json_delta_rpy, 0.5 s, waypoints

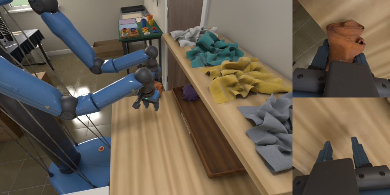R 562 50 104, 8 25 -97, 95 -31 -1, 44. L 554 262 71, 4 -3 -100, -50 -86 0, 49. Base. Camera 654 -534 668, -15 75 -65, 99 13 -8

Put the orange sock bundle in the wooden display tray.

{"right": {"position": {"x": -0.2, "y": -0.1, "z": 0.5}}, "left": {"position": {"x": -0.3, "y": -0.2, "z": 0.3}, "rotation": {"roll": 0.1, "pitch": -0.1, "yaw": 0.1}}, "base": {"forward": 13.5, "left": -17.8, "turn_left": 3.1}}
